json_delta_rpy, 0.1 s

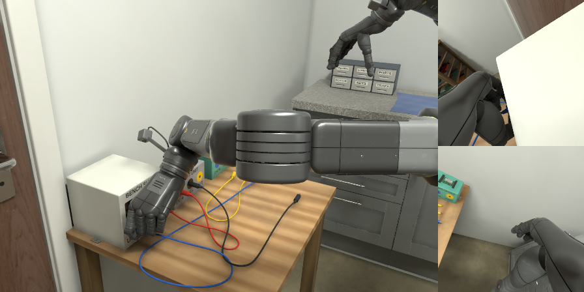R 433 -56 303, 0 0 -100, 100 0 0, 96, tips 15 -12 123, 21 106 124, 4 106 125, -13 107 122, -28 104 102. L 480 563 34, 10 12 -99, 35 -93 -8, 4, tips 19 -33 107, 18 -59 109, 7 -45 63, -10 -43 56, -22 -41 51. Base. Camera -91 867 501, 69 -61 -39, -66 -75 1

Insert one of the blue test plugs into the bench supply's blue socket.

{"left": {"position": {"x": 1.3, "y": 0.3, "z": -0.5}, "grip": 0.00}}
